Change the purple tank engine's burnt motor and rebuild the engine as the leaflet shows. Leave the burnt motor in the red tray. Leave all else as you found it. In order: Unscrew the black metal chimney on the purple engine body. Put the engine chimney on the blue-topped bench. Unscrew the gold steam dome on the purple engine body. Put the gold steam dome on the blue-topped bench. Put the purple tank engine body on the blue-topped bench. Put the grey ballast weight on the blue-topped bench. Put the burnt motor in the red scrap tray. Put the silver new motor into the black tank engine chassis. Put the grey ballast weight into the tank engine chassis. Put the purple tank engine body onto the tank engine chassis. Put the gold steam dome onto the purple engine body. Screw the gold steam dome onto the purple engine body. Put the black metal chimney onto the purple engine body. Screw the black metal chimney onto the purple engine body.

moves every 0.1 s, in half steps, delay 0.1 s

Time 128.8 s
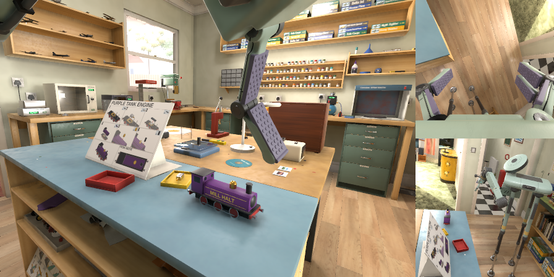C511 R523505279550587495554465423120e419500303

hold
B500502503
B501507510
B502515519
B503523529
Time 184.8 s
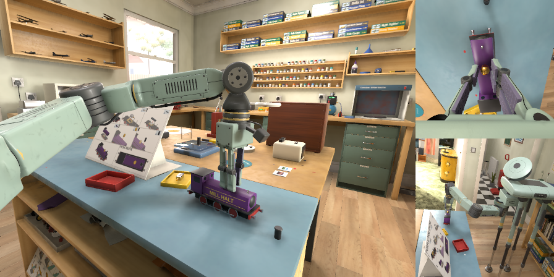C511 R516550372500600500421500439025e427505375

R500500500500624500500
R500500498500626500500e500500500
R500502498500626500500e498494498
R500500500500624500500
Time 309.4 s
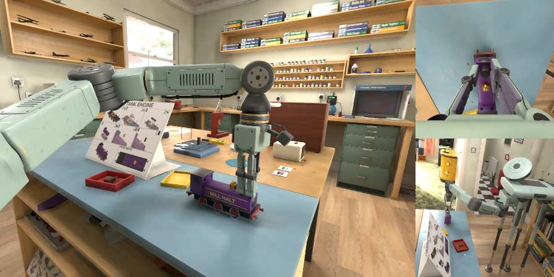C511 R525550366500600500448500414024e435495372

R500500500500376500500e500504502
R500500500500376500500e500500500
R500502500500374500500e500508502
R500500500500374500500
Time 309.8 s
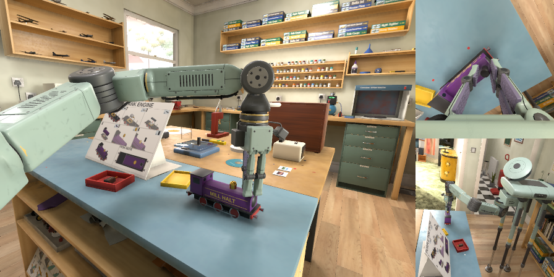C511 R525550366500600500534500406024e435496372

R498500500500374500500e500506502
R498498500500374500500
R500500500500376500500e501510504
R500500498500376500500e502504502
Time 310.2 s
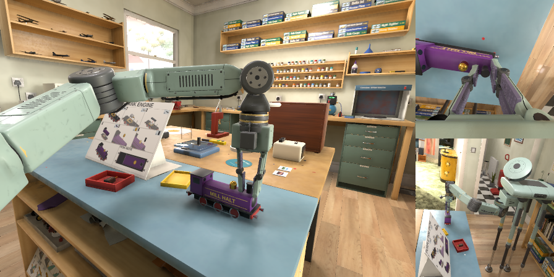C511 R525550366500600500595500469024e435496372

R500502498500376500500e500504502
R500500500500382500486e500502500
R500498500500426500500
R500500500500468500500
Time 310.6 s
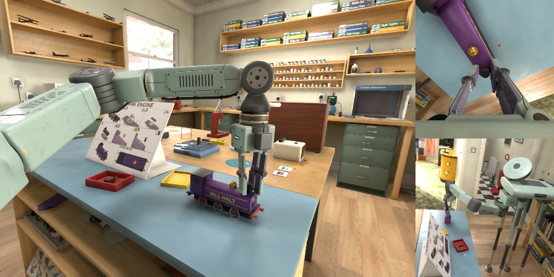C511 R525550366500600500586500552023e435497372

hold
hold
hold
R500500500500510500500
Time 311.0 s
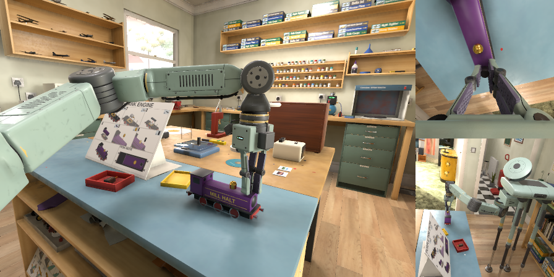C511 R525550366500600500577500563014e435497372

R500500500500550500500
R500500500500594500500
R500500500500620500500
R500500500500624500500e506536511
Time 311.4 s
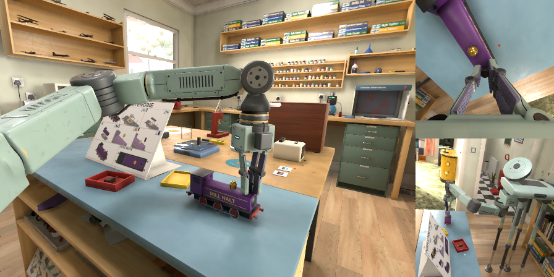C511 R525550366500600500594500534014e435499373

R500500500500624500500
R500500500500624500500
R500500500500626500500e502510502
R500500500500624500500e500500500
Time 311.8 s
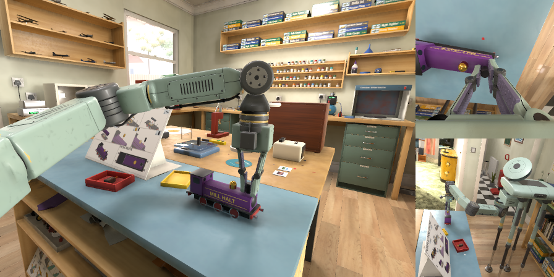C511 R525550366500600500585500448014e436506375

R500500500500626500500
R500500500500624500500e500498500
R500500500500624500500e500492498
R500500502500626500500
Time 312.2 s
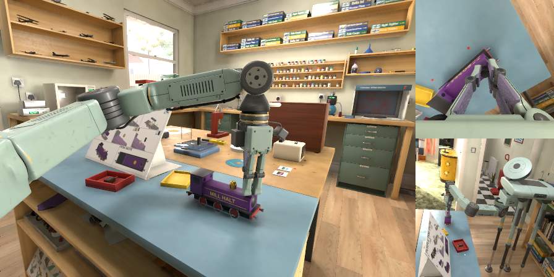C511 R525550366500600500514500401014e436506375

R500500502500626500500e500494498
R500500500500624500500
R500500500502624500500e504504501
R500500500502626500500e500494498
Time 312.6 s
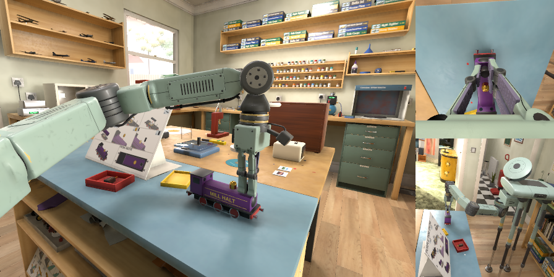C511 R525550366500600500424500435014e437506375

R500500500500626500500
R500500500500626500500
R500500500500628500500e500498500
R500500500500624500500
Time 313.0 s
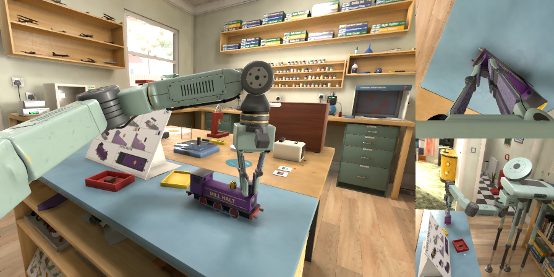C511 R525550366500600500400500508013e437507375

R500500500500624500500e500500500
R500500500500616500500e498490498
R500500500500574500500
R500500500500530500500
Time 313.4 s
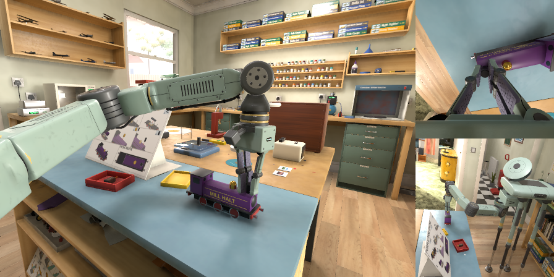C511 R525550366500600500442500581013e437506375

hold
hold
R500500500500498500510
hold
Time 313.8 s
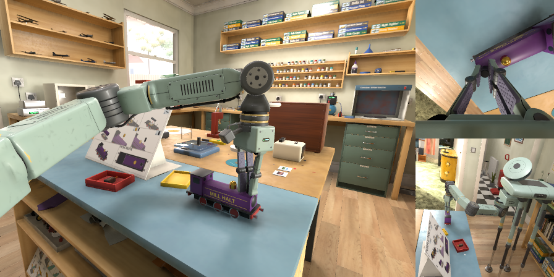C511 R525550366500600500453500588013e436506375

hold
hold
R500500500502494500500
R500500500500454500500e497482495
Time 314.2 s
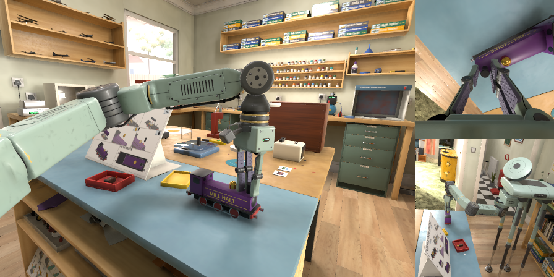C511 R525550365500600500452500588024e436506375

R500500500500412500500
R500500502500390500500
R502500500500386500500
R502500500500386500500
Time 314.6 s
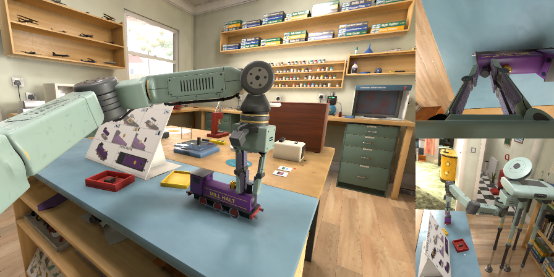C511 R525550366500600500415500553024e436501374

R500500500500384500500
R500500502500384500500e496494497
R498500500500384500500
R500500500500386498500e498504502
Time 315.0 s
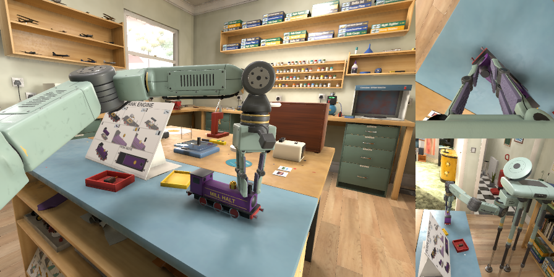C511 R525550366499600500404500473024e435496372

R500500500500384498500e498502502
R500500500498382500500e498502502
R500500500498382500500e500504502
R500500500500384500500
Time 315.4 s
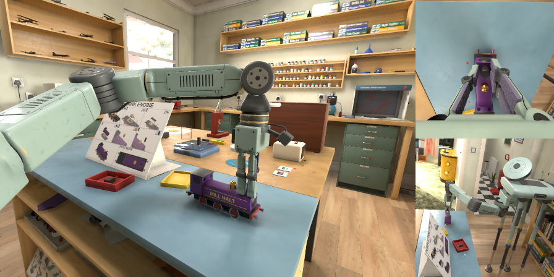C511 R525550366500600500454500411024e435496372

R498500500500386500500e498500500
R498500500500382500500e500502500
R500500500500384500500e500500500
R500500500500384500500e502506502
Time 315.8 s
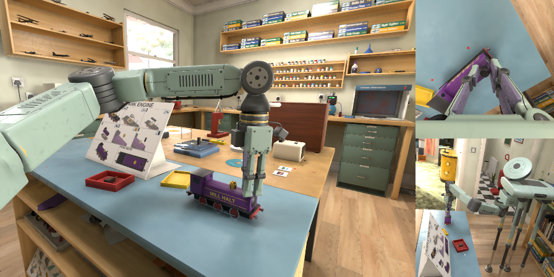C511 R525550366500600500535500406024e435497372

R500500500500384500500
R500502500500386500500e500506502
R500500500500382500500
R500500498500384500500e498494498
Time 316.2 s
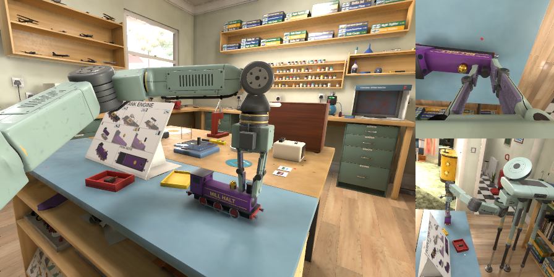C511 R525550366500600500592500462024e435496372

R500500500500386500500e500504502
R500500500500382500500
R500500500498392500500
R500500498500428500500
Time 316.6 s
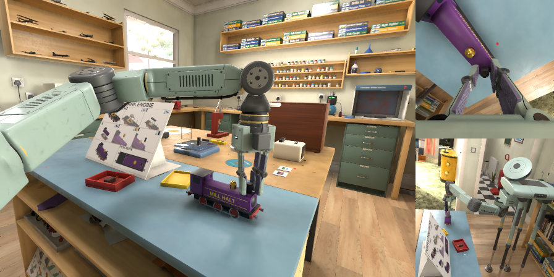C511 R525550366500600500591500542024e435496372

R500500500
hold
R500500500500500500476
hold
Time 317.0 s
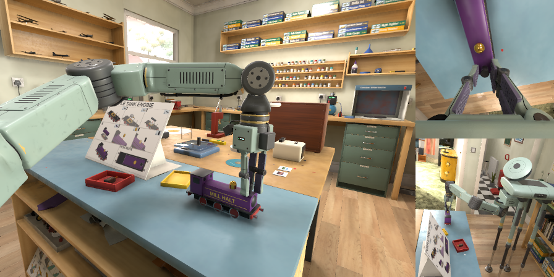C511 R525550366500600500573500568024e435493371

hold
hold
hold
hold
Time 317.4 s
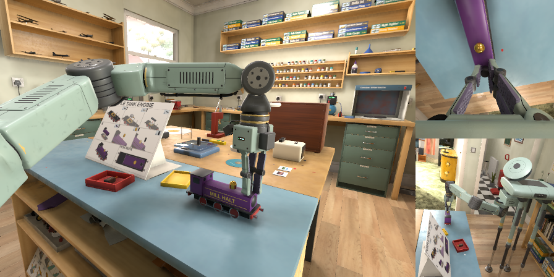C511 R525550365500600500573500568014e435493371

hold
hold
hold
hold
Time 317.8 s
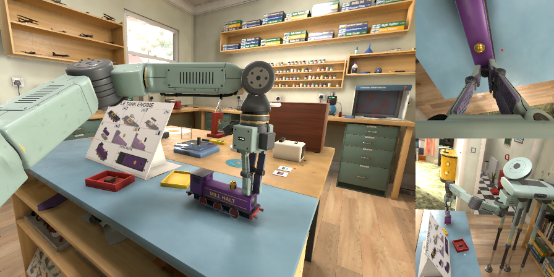C511 R525550365500600500573500568013e435493371

R500500500500544500500e500522508
R500500502500590500500
R500500502500612500500
R500500500500614500500
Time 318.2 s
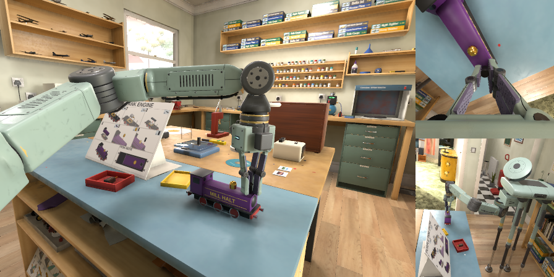C511 R525550366500600500594500534013e435496372

R500500500500614500500
R500500500500614500500
R500500500500614500500
R500500500500614500500
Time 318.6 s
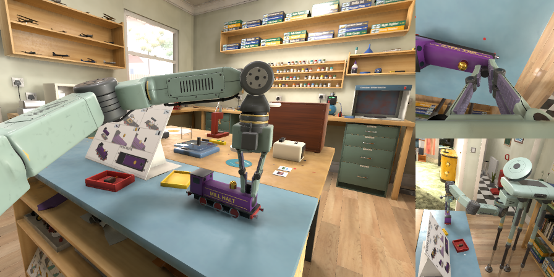C511 R525550366500600500589500455013e436502374

R500500500500614500500
R500500500500616500500e502502500
R500500500500614500500
R500500500500616500500
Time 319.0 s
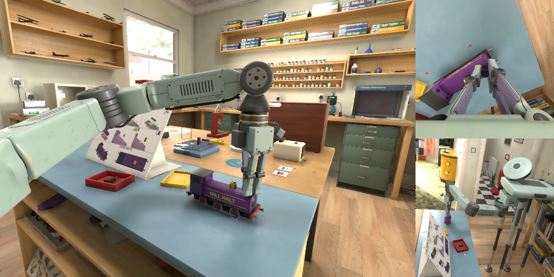C511 R525550366500600500528500404013e436506375

R500500500500612500500e502494498
R500500500500614500500
R500500500500614500500
R502500500502614500500e502500500
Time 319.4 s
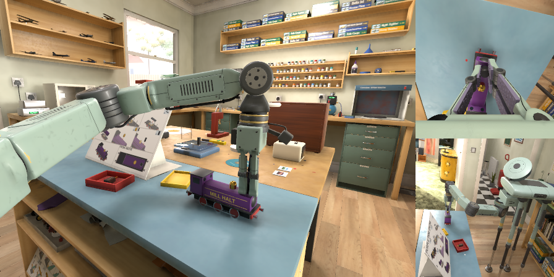C511 R525550366500600500450500413013e436506375

R502502500502614500500e498490498
R500502500500612500500
R500502498500612500500e498500500
R500502498500608500500e498490498
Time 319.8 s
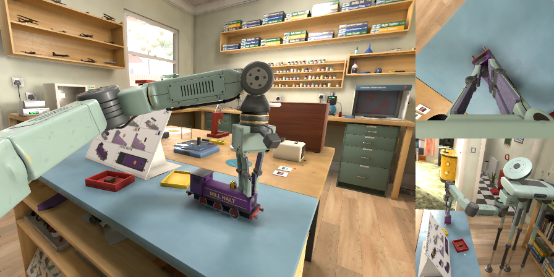C511 R525550366500600500401500487013e437506375

R500502498500586500500
R500502500500562500500
R500502500500546500500
R500502500500542500500
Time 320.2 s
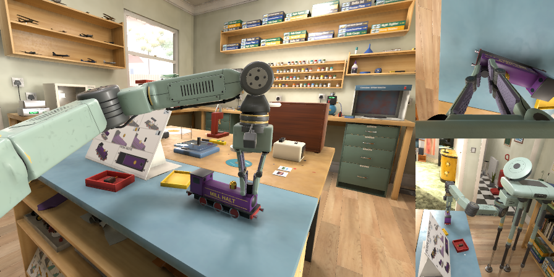C511 R525550366500600500407500536012e437507375

R500502500500540500500
R500502500500540500500
R500502500500540500500e497482495
R500502500500540500500e495472493
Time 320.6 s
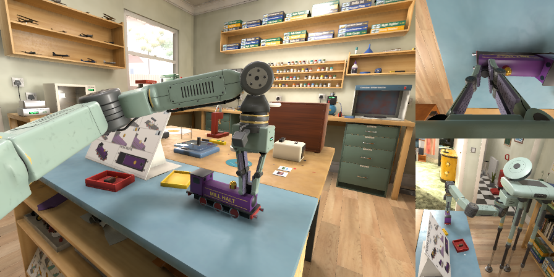C511 R525550366500600500419500558013e437508376

R500500500500494500500e502508502
hold
hold
hold
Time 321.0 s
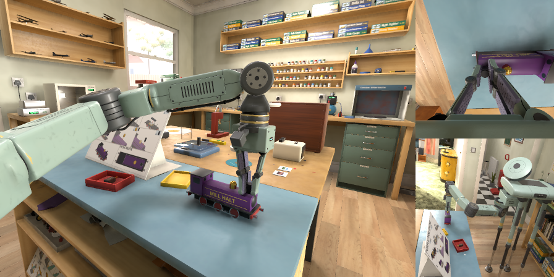C511 R525550366500600500420500559013e437508376

hold
R500500500500510500500e494488497
R500502500502520500500e495474493
R500502500502526500500
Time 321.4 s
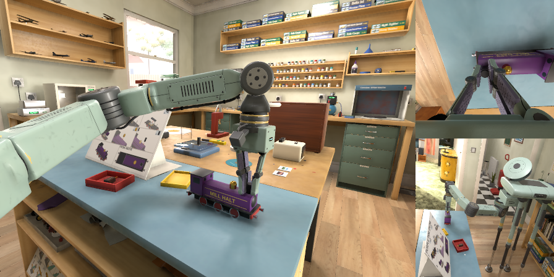C511 R525550366500600500422500563013e437507375

R500500500500528500500
R500500500500520500500
hold
hold
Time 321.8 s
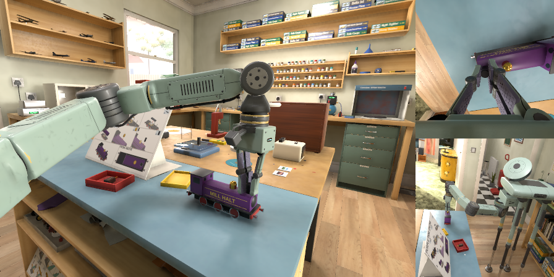C511 R525550366500600500432500574013e436505375

R500500500500500500513
hold
hold
hold
